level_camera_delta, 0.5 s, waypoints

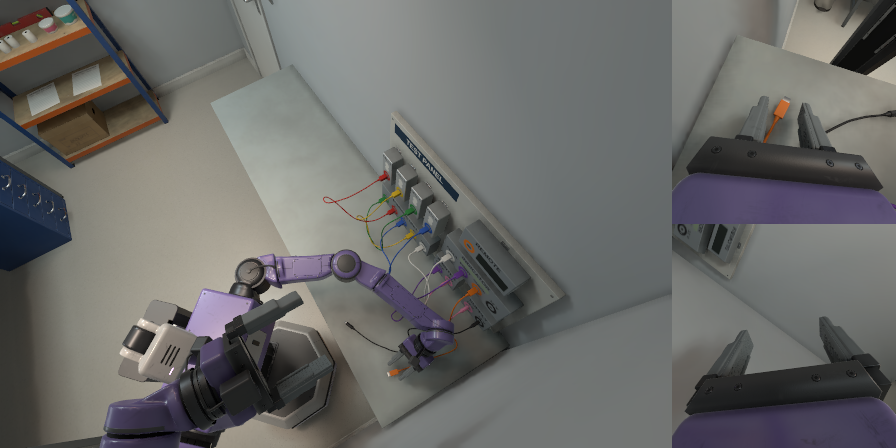R -91 450 68, 85 16 50, -28 -68 68, 94. L 61 1195 70, -59 68 -43, -59 0 81, 43. Base. Camera 1235, -10 89 45, 99 12 0

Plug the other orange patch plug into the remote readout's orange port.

R500500500499500501500 L495516496499501501492 B500500500
